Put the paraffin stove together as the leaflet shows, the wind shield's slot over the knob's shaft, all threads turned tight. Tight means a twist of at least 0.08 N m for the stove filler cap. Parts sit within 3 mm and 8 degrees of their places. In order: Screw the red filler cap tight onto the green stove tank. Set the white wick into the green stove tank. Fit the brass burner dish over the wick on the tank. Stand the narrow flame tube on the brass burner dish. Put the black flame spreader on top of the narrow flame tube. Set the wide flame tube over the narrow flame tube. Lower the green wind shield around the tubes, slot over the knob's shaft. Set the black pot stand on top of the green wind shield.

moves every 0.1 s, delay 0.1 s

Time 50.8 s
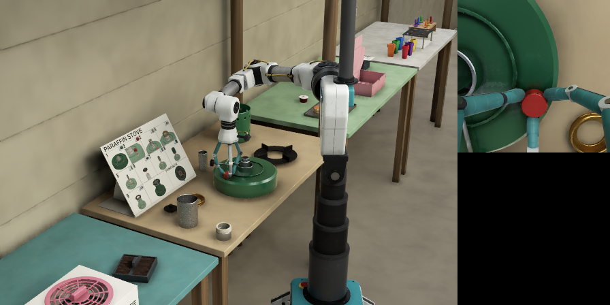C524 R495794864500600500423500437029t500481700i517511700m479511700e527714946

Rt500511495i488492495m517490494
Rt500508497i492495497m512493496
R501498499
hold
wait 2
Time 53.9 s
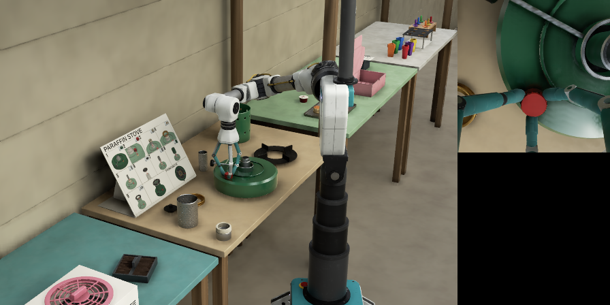C524 R495794864500600500591500458027t500481700i517509699m481508700e531730945

R502498498500568500500
R502498498500568500500
R501498498500569500500e504510499
R501498498500565500500t500509497i490496496m511494496
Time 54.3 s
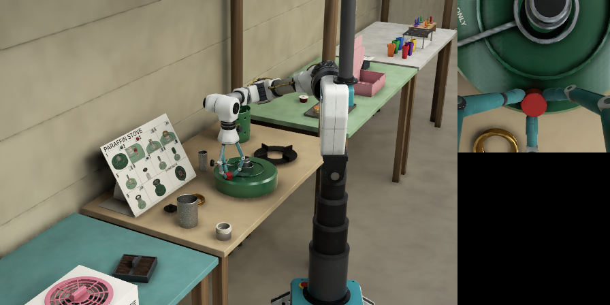C524 R495795864500600500534500406027t500481700i517509699m481508700e533734944

R501498498500543500500t500503499i496499499m504498499
R501498498500515500500t500499500i501500500m499500500
R501498498500481500500t500499500i501501500m499500500
R501498498500457500500t500498500i501501500m498501500
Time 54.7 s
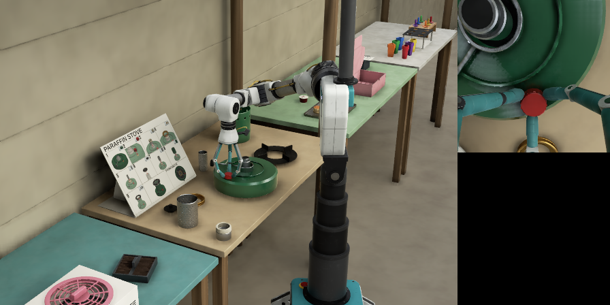C524 R495794864500600500490500400029t500479700i518510699m480509700e533737943

R501498499500443500500t500498500i502501500m498501500
R500498499500438500500t500496500i503502500m497503500
R501499500500437500500t500496500i503502500m499502500
R501499499500436500500t500498499
